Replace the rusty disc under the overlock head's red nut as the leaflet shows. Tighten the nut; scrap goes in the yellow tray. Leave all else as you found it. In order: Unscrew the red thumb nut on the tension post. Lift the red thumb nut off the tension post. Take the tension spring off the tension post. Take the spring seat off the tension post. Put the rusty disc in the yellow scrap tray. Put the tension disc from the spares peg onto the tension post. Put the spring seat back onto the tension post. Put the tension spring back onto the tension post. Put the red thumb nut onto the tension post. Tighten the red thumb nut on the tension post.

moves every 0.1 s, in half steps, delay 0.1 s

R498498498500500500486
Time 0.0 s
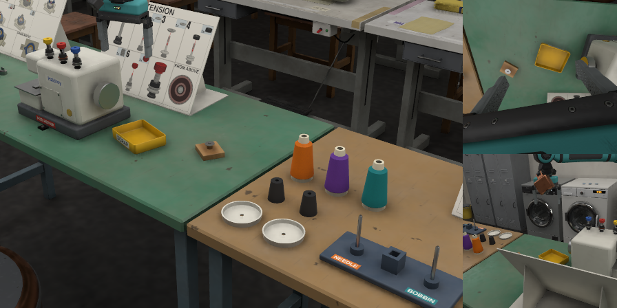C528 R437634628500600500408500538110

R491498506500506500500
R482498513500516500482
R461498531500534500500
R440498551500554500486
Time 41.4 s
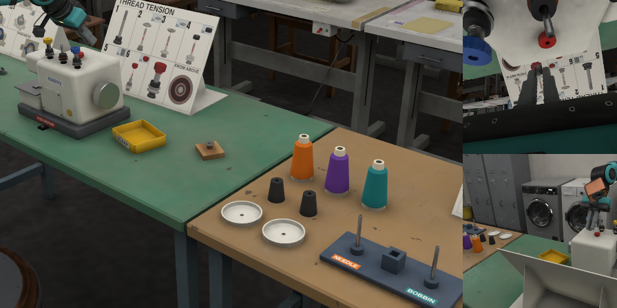C528 R404648691539578548423500564011

R511536506
R502524502
hold
hold
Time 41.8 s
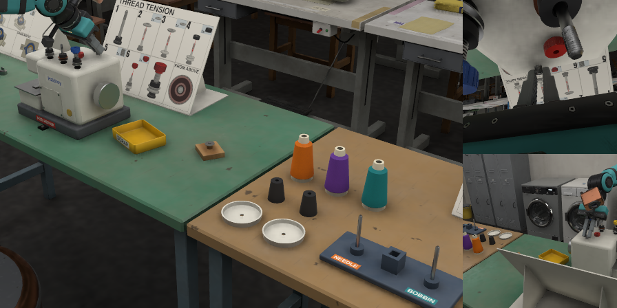C528 R407655692540578548423500564011

hold
R498498498500500500529
hold
hold
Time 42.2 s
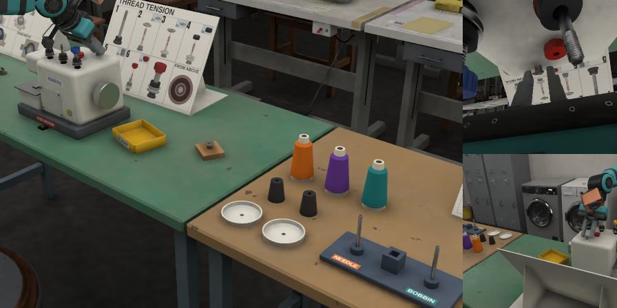C528 R407655692540578548423500564034

hold
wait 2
R495486495
R486474492
R458464481
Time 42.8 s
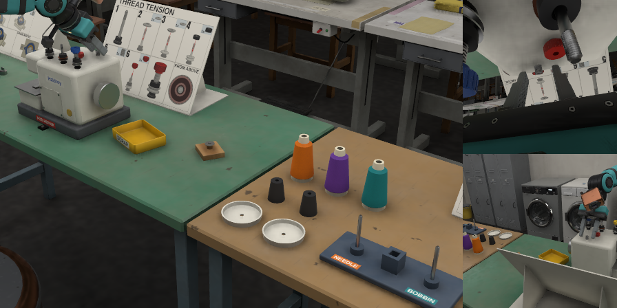C528 R407654692540578548423500564040

R428466470
R406476449
R405486433
R423496432
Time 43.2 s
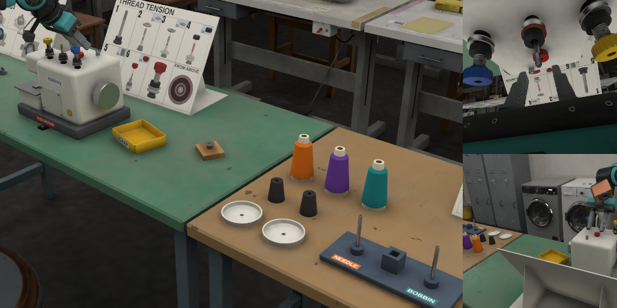C528 R395649686540578548423500564040

R446502444
R473510470
R492514491
R502514502
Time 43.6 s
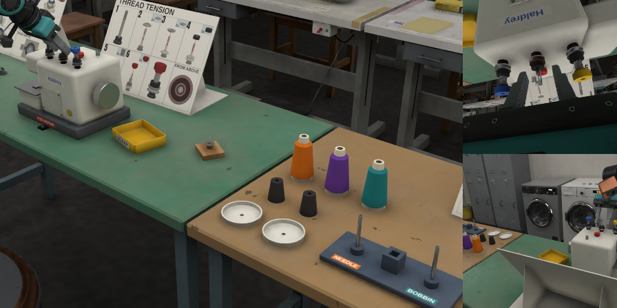C528 R385650677540578548423500564040

hold
hold
R500498498500500500460
hold
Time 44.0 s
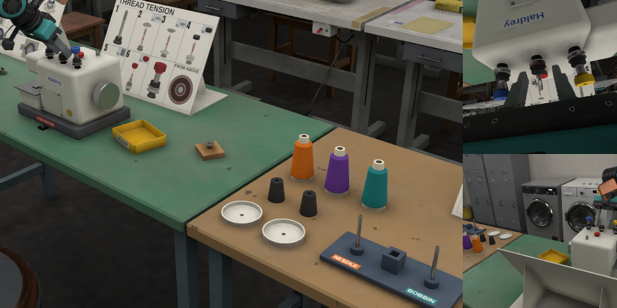C528 R386651678540578548423500564040

hold
hold
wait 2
R500482500
R500462500
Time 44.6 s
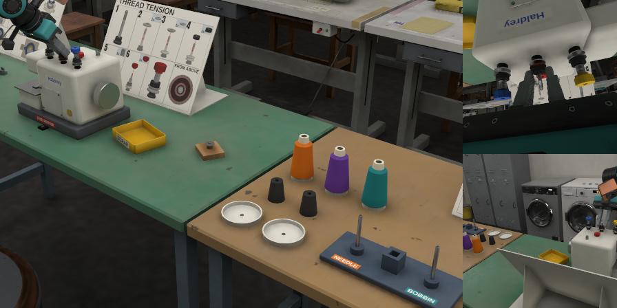C528 R386651678540578548423500564020

R500440498
R500434500
R506450513
R517478529
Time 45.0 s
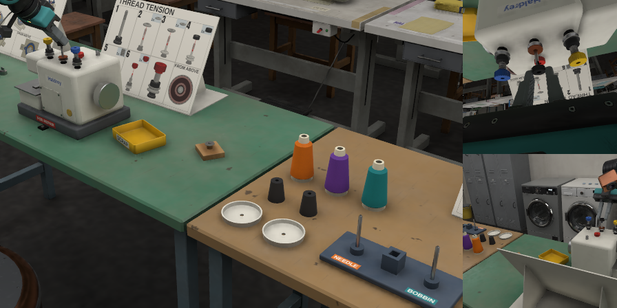C528 R386642678540578548423500564020

R534512555
R545532573
R547546583
R541550582
